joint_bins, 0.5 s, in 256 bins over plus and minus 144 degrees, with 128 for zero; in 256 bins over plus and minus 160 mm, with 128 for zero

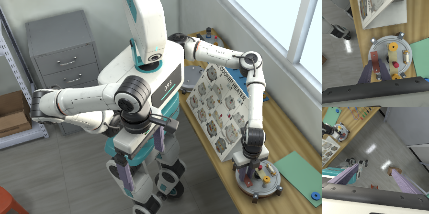R joints 1 142 23 78 -38 115 -169, 326 -390 550, 0 0 -100, 0 -100 0, 128. L joints 91 9 -110 76 -83 72 28, 488 20 70, -1 1 -100, 61 79 0, 25. Torso joints 396. Base. Camera 674 -769 1299, -41 56 -72, 84 54 -6

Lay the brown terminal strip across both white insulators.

128 128 128 128 128 128 128 255 128 128 128 129 128 128 128 79 128 128 128 128
